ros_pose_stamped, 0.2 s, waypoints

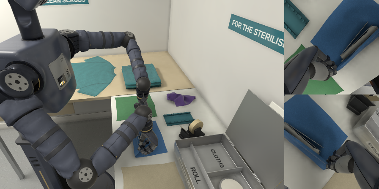R 446 -64 899, -47 -18 -87, 81 31 -50, 0, tips 15 40 126, 21 51 126, 3 48 126, -12 47 122, -28 49 110. L 393 141 905, -66 -6 -74, -74 -7 67, 0, tips 14 -39 125, 21 -51 126, 4 -49 125, -13 -47 122, -27 -49 109. Base. Camera 496 -663 1611, -6 83 -56, 100 6 -1
right_pose: {position: {x: 0.4457, y: -0.0639, z: 0.8993}, orientation: {x: -0.545, y: -0.797, z: 0.212, w: 0.146}}
right_gripper: {position: 0.0000}
right_thumb: {thumb_x: 0.0148, thumb_y: 0.0396, thumb_z: 0.1261}
right_index: {index_x: 0.0213, index_y: 0.0511, index_z: 0.1259}
right_middle: {middle_x: 0.0033, middle_y: 0.0485, middle_z: 0.1261}
right_ring: {ring_x: -0.0125, ring_y: 0.0474, ring_z: 0.1220}
right_little: {little_x: -0.0278, little_y: 0.0494, little_z: 0.1096}
left_pose: {position: {x: 0.3931, y: 0.1408, z: 0.9051}, orientation: {x: 0.691, y: -0.629, z: -0.240, w: 0.265}}
left_gripper: {position: 0.0000}
left_thumb: {thumb_x: 0.0143, thumb_y: -0.0393, thumb_z: 0.1253}
left_index: {index_x: 0.0213, index_y: -0.0515, index_z: 0.1260}
left_middle: {middle_x: 0.0040, middle_y: -0.0488, middle_z: 0.1255}
left_ring: {ring_x: -0.0127, ring_y: -0.0469, ring_z: 0.1218}
left_little: {little_x: -0.0272, little_y: -0.0488, little_z: 0.1088}
base: {forward: 0.0000, left: 0.0000, turn_left: 0.000}

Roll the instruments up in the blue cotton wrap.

right_pose: {position: {x: 0.4457, y: -0.0638, z: 0.8993}, orientation: {x: -0.545, y: -0.798, z: 0.213, w: 0.146}}
right_thumb: {thumb_x: 0.0157, thumb_y: 0.0550, thumb_z: 0.1214}
right_index: {index_x: 0.0202, index_y: 0.0422, index_z: 0.1229}
right_middle: {middle_x: 0.0041, middle_y: 0.0445, middle_z: 0.1246}
right_little: {little_x: -0.0278, little_y: 0.0498, little_z: 0.1095}
left_pose: {position: {x: 0.3931, y: 0.1409, z: 0.9051}, orientation: {x: 0.690, y: -0.629, z: -0.240, w: 0.265}}
left_thumb: {thumb_x: 0.0154, thumb_y: -0.0524, thumb_z: 0.1211}
left_index: {index_x: 0.0203, index_y: -0.0434, index_z: 0.1229}
left_middle: {middle_x: 0.0043, middle_y: -0.0463, middle_z: 0.1240}
left_ring: {ring_x: -0.0127, ring_y: -0.0466, ring_z: 0.1218}
left_little: {little_x: -0.0279, little_y: -0.0495, little_z: 0.1097}
base: {forward: 0.0001, left: 0.0000, turn_left: 0.000}
